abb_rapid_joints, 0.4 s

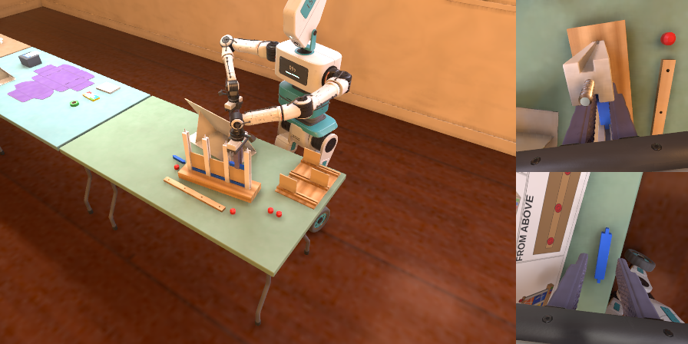R joints 85 73 -119 128 66 -65 -48, 304 -309 70, 0 0 -100, -95 -31 0, 42. L joints 90 10 -102 47 98 -81 -30, 609 110 176, 0 -1 -100, 92 40 0, 17. Torso joints 398. Base. Camera 1436 1187 1334, -50 -56 -66, -75 66 1
T_ROB_R: MoveAbsJ [84.5,73.3,-118.7,127.8,66.2,-64.8,-47.8], vmax, fine, tool0;
T_ROB_R: g_MoveTo 41.8;
T_ROB_L: MoveAbsJ [89.8,9.5,-101.8,46.7,98.3,-81.1,-30.0], vmax, fine, tool0;
T_ROB_L: g_MoveTo 16.8;
Set_torso [398.0];
Set_base [0.0,0.0,0.0];

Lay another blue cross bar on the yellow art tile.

T_ROB_R: MoveAbsJ [78.7,70.2,-120.2,123.3,61.2,-59.3,-45.4], vmax, fine, tool0;
T_ROB_L: MoveAbsJ [89.8,9.6,-101.8,46.8,98.4,-81.0,-30.0], vmax, fine, tool0;
T_ROB_L: g_MoveTo 0.4;
Set_base [-0.2,0.0,0.0];
